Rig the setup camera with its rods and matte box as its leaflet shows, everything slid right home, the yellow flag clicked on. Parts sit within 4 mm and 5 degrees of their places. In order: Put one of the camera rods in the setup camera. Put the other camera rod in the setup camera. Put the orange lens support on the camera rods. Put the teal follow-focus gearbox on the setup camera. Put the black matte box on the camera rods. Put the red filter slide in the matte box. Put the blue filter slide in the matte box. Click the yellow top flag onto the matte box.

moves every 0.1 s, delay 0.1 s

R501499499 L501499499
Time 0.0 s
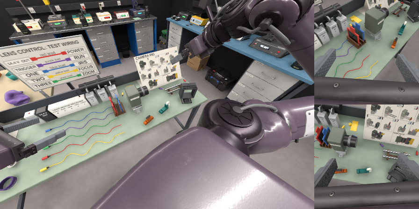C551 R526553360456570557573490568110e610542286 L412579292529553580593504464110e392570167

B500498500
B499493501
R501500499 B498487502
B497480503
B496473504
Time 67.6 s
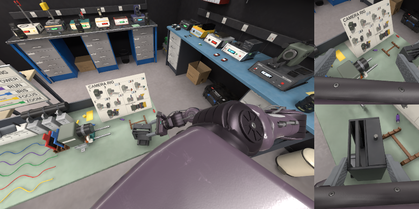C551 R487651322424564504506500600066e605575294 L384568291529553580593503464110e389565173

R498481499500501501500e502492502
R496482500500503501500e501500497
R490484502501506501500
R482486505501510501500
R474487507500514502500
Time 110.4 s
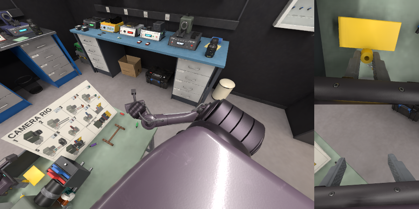C551 R462636362471564571593503536076e563605319 L339659255499600498590500457021e386558206

L516454492
L520452493499500500500e500471482
L523452496e502467485
L525453499e504468489
L528455503499501499500e505470494
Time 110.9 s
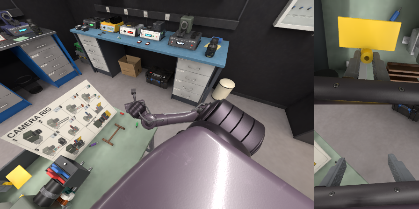C551 R462635362471564571593503536076e563605320 L348634252498600498590501457021e385542193

L531458506e507468498
L535461510e508469502
L538465513499500500500e508473506
L541471515e509473510
L545477517e509476512
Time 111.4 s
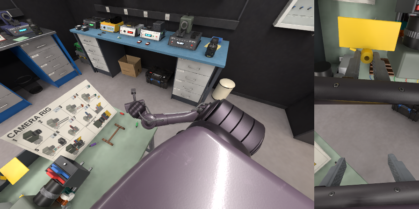C551 R462635362471564571593503536076e563605320 L365612256499600497590500456021e389525190

L547485517e507483514
L549493517e508484517
L549501516500501500500e507488520
L549507514
L543511511500500500500
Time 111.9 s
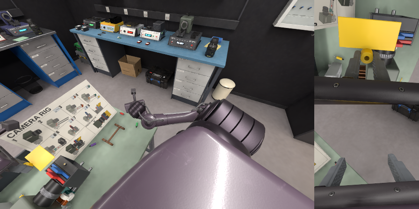C551 R462635362471564571593503536076e563605320 L390606266498600496590500456021e393515197

L536513508
L525514504
L515514501
L506513498
L501513496
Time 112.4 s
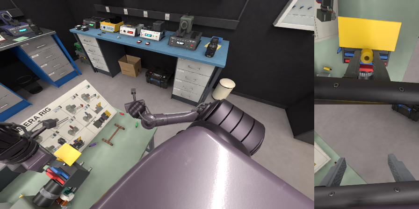C551 R461635362471564571593503536076e563605320 L406613270498600496590500456021e393517204

L499508496500500500500
hold
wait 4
L500499499
hold
L500499499
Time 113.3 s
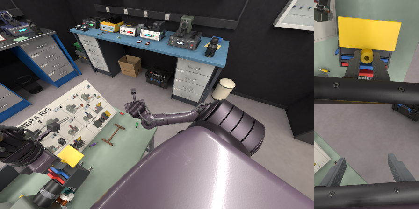C551 R462635362471564571593503536076e563605320 L407617269498600496590500456021e392519205

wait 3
L500502499
L500504499
L500505499
L499505499
L500505499
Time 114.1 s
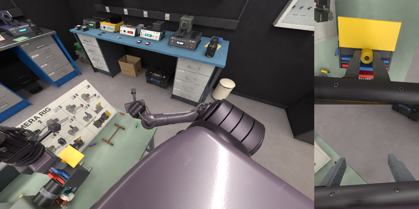C551 R462635362471564571593503536076e563605320 L406618269498600496590500456021e392520205

L500505498
L500505498
L501505498
hold
hold
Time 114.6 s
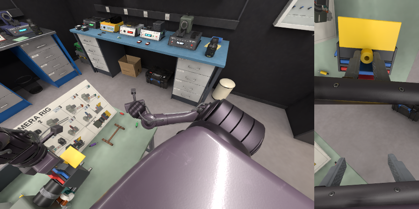C551 R462635362471564571593503536076e563605320 L406621269498600496590500456021e391521206

hold
L500501499
L500504499
L500507499
L500508498
L500508498
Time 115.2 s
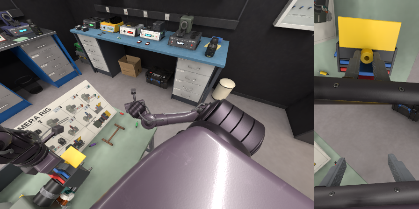C551 R461635362471564571593503536076e562605320 L406622269498600496590500456021e390522207

hold
L500509498
hold
L500508497499500500500
L500508497
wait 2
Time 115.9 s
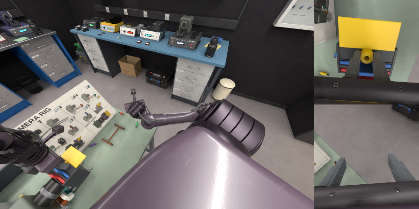C551 R461635363471564571593503536076e562605320 L405622270498600496590500456021e390522207

hold
L500504497
L500502497
L500501498
L500500498
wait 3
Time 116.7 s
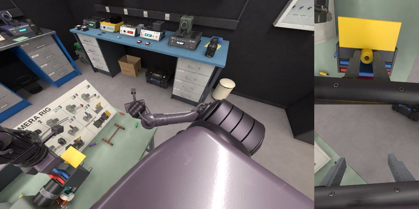C551 R461635362471564571593503536076e563605320 L406622269498600496590500456021e391522206

L501500498500500500539
hold
hold
hold
hold
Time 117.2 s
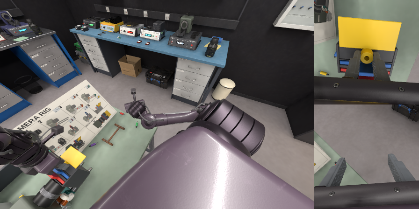C551 R462635362471564571593503536076e563605320 L406622269498600496590500456023e391522206

L500500499
hold
hold
L501497499
L501488499
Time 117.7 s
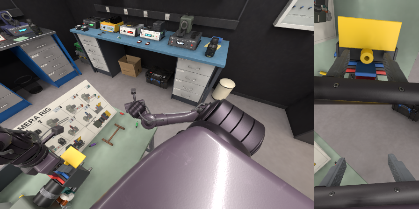C551 R462635362471564571593503536076e563605320 L406622269498600496590500456060e391522206

L501479500
L502476499
L504474498
L509471496e509482496
L515467494e514474495
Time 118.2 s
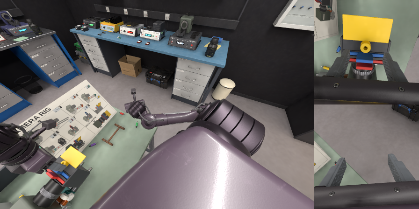C551 R462635362471564571593503536076e563605320 L407610269498600496590500456060e392517203

L521461491e516471491
L524458489e518471488
L523460488e520472487
L521467489e521475488
L516475491
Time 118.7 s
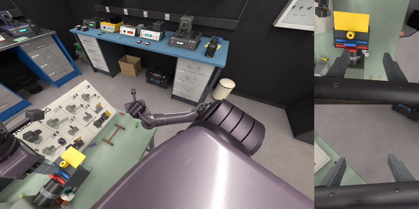C551 R461635362471564571593503536076e562605320 L418589264498600496590501456060e401502196

L511483494
L505491497
hold
hold
hold
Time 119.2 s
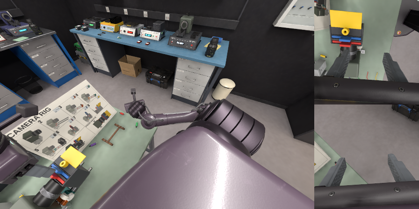C551 R461635362471564571593503536076e562605320 L422583262498600496590500456060e406497193

hold
hold
hold
hold
hold
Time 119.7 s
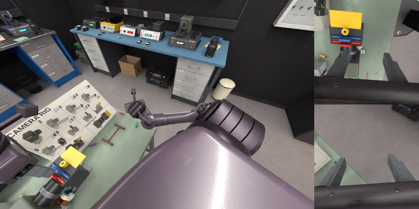C551 R461635362471564571593503536076e562605320 L422583262498600496590500456060e406497193

hold
hold
hold
hold
hold
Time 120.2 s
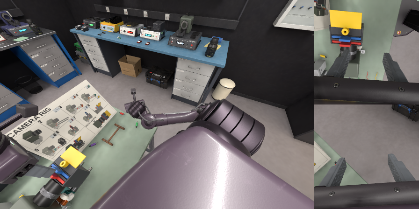C551 R461635362471564571593503536076e562605320 L422583262498600496590500456060e406497193

done
